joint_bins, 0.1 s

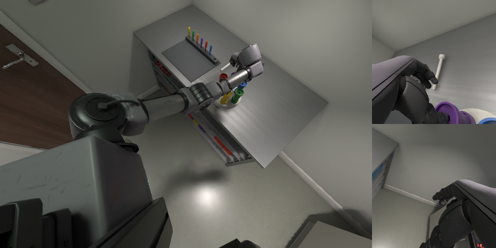R joints -9 120 130 72 -39 61, 486 -386 1225, 0 0 -100, 100 0 0, 96, tips 15 -12 123, 26 105 124, 5 106 125, -16 106 122, -40 102 103. L joints 54 13 38 -24 -71 53, 683 497 1002, -4 4 -100, -51 -86 -1, 57, tips 15 -11 125, 24 -83 125, 5 -83 125, -11 -40 66, -27 -38 59. Torso joints 766. Base. Head 69 69. Camera 180 52 1613, 13 34 -93, 93 -36 0

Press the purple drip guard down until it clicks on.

128 128 128 128 128 128 255 128 128 128 128 128 128 128 128 128 128 128 128 128 128 128 128 128 128 128 128 128 152 128 128 128 128 128 128 128 128 128 128 128 128 128 128 128 128 128 128 128 128 128
